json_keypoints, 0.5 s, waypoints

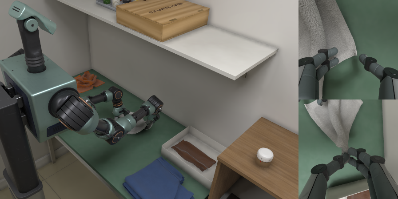R 649 -31 143, 29 36 -89, 95 4 32, 0, tips 0 -7 146, 12 7 148, -12 6 148. L 558 138 53, 10 -16 -98, -98 -17 -8, 41, tips 0 30 145, 12 -29 147, -12 -27 147. Base. Camera -278 -983 1243, 56 59 -58, 75 -66 4
{"right": {"points": [614.4, -74.1, 249.2, 639.6, -31.0, 139.6, 658.5, -30.2, 146.1], "thumb": [0.0, -6.8, 146.4], "index": [11.5, 7.1, 147.6], "middle": [-11.5, 6.5, 147.7]}, "left": {"points": [545.8, 156.6, 170.9, 527.9, 132.5, 50.7, 588.3, 142.8, 55.3], "thumb": [0.0, 30.5, 144.7], "index": [11.5, -28.9, 147.0], "middle": [-11.5, -27.2, 147.0]}, "base": [0.0, 0.0, 0.000]}

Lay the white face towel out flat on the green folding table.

{"right": {"points": [614.2, -74.4, 249.3, 639.3, -31.2, 139.8, 658.2, -30.3, 146.3], "thumb": [0.0, 15.6, 134.0], "index": [11.5, -9.9, 139.1], "middle": [-11.5, -10.7, 139.2]}, "left": {"points": [542.1, 153.4, 169.8, 523.8, 130.3, 49.7, 582.3, 140.2, 53.6], "thumb": [0.0, 29.5, 145.7], "index": [11.5, -27.8, 147.0], "middle": [-11.5, -27.6, 147.0]}, "base": [0.1, 0.1, 0.000]}
